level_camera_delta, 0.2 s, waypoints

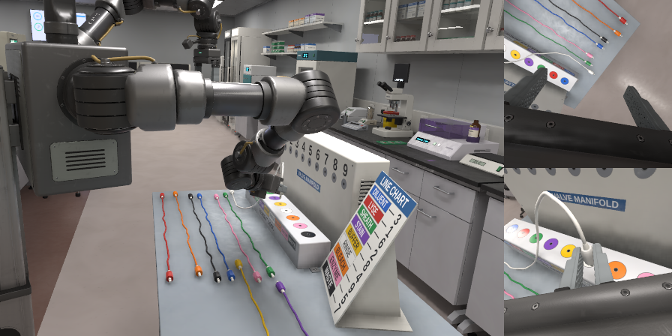R 99 358 1139, 61 40 69, 76 -5 -65, 15. L -154 86 1417, 0 100 0, -56 0 83, 110. Base. Camera 519, 1 25 97, 100 -5 0

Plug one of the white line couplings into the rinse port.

R511503519509504497485 L499500501500500500500 B500500500
